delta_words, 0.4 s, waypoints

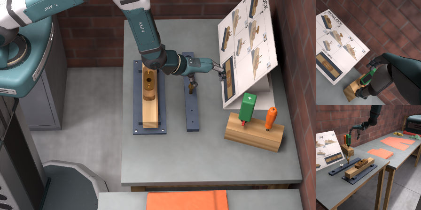R 165 1356 1044, 33 94 4, 94 -34 9, 72, tips 15 4 125, 24 90 125, 6 90 125. Camera 1603, 0 82 57, 100 0 0

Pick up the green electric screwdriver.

R right 153 up 14 near 64 tipnear 1 cw 6 tipleft 19 close 1t500500500i500500500m500500500
